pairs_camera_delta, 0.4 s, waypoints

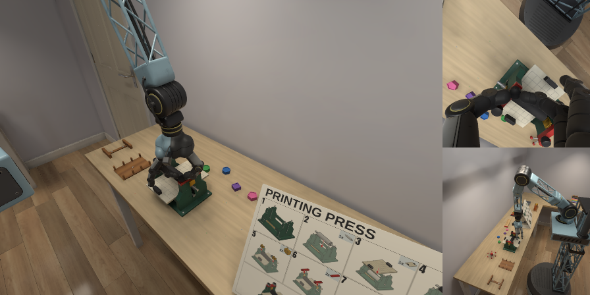R -135 99 743, 4 83 56, -99 -3 11, 15, tips 0 -22 158, 30 94 176, 0 16 160, -30 95 176. Base. Camera 640, -3 -83 -56

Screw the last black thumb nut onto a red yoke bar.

position x=+1 y=+0 z=+1 rotation rx=+0.3 ry=+6.1 rz=+4.2 grip=+3 thumb thumb_x=+0 thumb_y=-1 thumb_z=+0 middle middle_x=+0 middle_y=+1 middle_z=+0 ring ring_x=+0 ring_y=+0 ring_z=+0
